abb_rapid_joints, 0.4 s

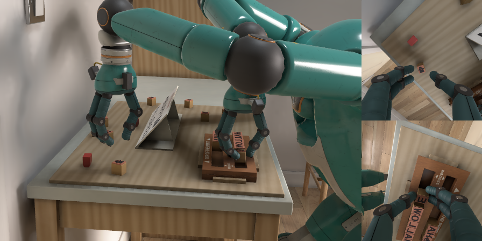R joints 149 15 -91 90 116 -73 89, 342 179 50, -1 0 -100, 98 19 -1, 20, tips 0 -20 146, 12 16 145, -12 20 147. L joints 119 61 -68 79 -85 100 -95, 605 197 89, 0 0 -100, -78 -63 -1, 31, tips 0 25 146, 12 -23 146, -12 -23 146. Torso joints 321. Base. Camera 559 1097 382, -9 -96 -28, -100 8 3
T_ROB_R: MoveAbsJ [148.8,14.8,-91.3,89.6,116.3,-73.3,89.1], vmax, fine, tool0;
T_ROB_R: g_MoveTo 20.3;
T_ROB_R: Set_thumb [0.0,-19.6,145.7];
T_ROB_R: Set_index [11.5,16.0,145.3];
T_ROB_R: Set_middle [-11.5,19.6,147.2];
T_ROB_L: MoveAbsJ [119.0,60.6,-67.8,79.1,-84.7,100.1,-94.7], vmax, fine, tool0;
T_ROB_L: g_MoveTo 30.9;
T_ROB_L: Set_thumb [0.0,24.7,146.0];
T_ROB_L: Set_index [11.5,-23.1,146.2];
T_ROB_L: Set_middle [-11.5,-23.4,146.4];
Set_torso [321.4];
Set_base [0.0,0.0,0.0];

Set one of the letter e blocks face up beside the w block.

T_ROB_R: MoveAbsJ [148.3,15.7,-90.8,91.0,115.6,-73.4,86.8], vmax, fine, tool0;
T_ROB_R: g_MoveTo 27.0;
T_ROB_R: Set_thumb [0.0,-23.1,145.7];
T_ROB_R: Set_index [11.5,20.3,146.3];
T_ROB_R: Set_middle [-11.5,22.0,147.3];
T_ROB_L: g_MoveTo 31.5;
T_ROB_L: Set_thumb [0.0,24.8,146.0];
T_ROB_L: Set_index [11.5,-23.2,146.2];
T_ROB_L: Set_middle [-11.5,-23.1,146.3];
Set_base [-0.1,0.1,0.0];
